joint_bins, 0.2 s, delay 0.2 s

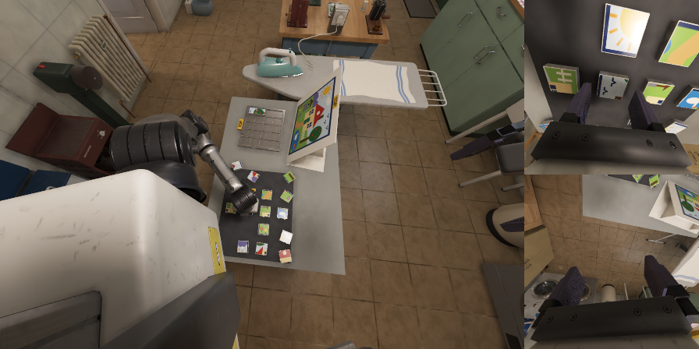R joints 118 8 -94 80 -63 95 -108, 499 43 588, 0 0 -100, 0 100 0, 94. L joints -8 49 -59 132 15 -85 -44, 149 204 51, 0 0 -100, 93 -37 0, 60. Torso joints 551. Base. Head 75 69. Camera 175 54 814, 9 35 -93, 97 -26 0

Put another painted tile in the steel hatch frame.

128 128 128 128 128 128 128 255 127 127 127 121 127 135 127 163 128 128 128 128 128 128
